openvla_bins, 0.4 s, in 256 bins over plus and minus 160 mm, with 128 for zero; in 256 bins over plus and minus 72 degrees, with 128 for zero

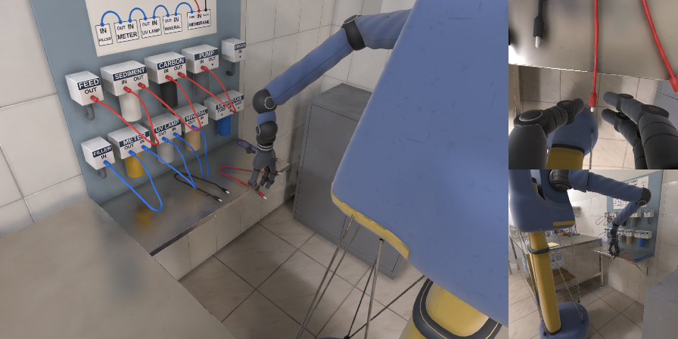R 28 66 1379, -7 81 59, 64 -41 64, 28, tips 0 -26 176, 15 24 178, -15 24 178. Base. Camera 1644, 4 -82 -57

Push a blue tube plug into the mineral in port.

126 143 139 127 129 128 47 128 128 128 128 128 128 128 128 128 128 128 128
